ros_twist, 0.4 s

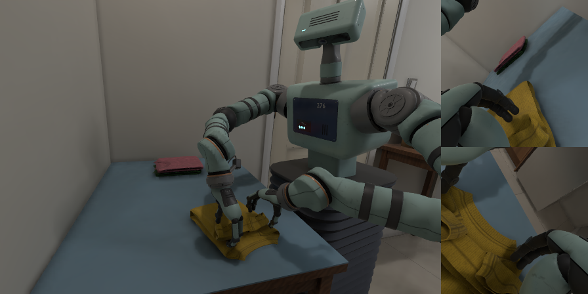R 496 129 41, 6 -28 -96, -11 95 -29, 55, tips 13 5 104, 17 73 105, 3 72 105. L 373 105 40, 5 -29 -96, -28 91 -29, 56, tips 13 -5 104, 18 -73 105, 3 -73 105. Base. Camera 714 542 371, -41 -88 -25, -91 42 4

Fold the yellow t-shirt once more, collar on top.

right_twist: {linear: {x: 0.001, y: 0.003, z: 0.003}, angular: {x: 0.24, y: 0.05, z: 0.00}}
right_gripper: {position: 0.055}
right_thumb: {thumb_x: 0.000, thumb_y: 0.004, thumb_z: 0.001}
right_index: {index_x: 0.000, index_y: 0.000, index_z: 0.000}
right_middle: {middle_x: 0.000, middle_y: 0.000, middle_z: 0.000}
left_twist: {linear: {x: 0.001, y: 0.003, z: 0.003}, angular: {x: 0.24, y: 0.04, z: 0.00}}
left_gripper: {position: 0.055}
left_thumb: {thumb_x: 0.000, thumb_y: 0.000, thumb_z: 0.000}
left_index: {index_x: 0.001, index_y: 0.004, index_z: 0.002}
left_middle: {middle_x: 0.000, middle_y: 0.000, middle_z: 0.000}
cmd_vel: {linear: {x: 0.000, y: 0.000}, angular: {z: 0.000}}
